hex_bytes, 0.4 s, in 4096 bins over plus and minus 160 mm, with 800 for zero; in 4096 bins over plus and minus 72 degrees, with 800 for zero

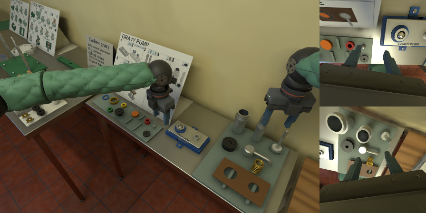R 358 469 422, 0 100 0, 99 0 -17, 58. L -12 558 543, 1 100 0, 63 0 -78, 55. Base. Camera 637, -2 68 74, 100 3 0

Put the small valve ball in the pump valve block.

80381080E80080080078873C6E68DA8087F77777FF8007FF7FE
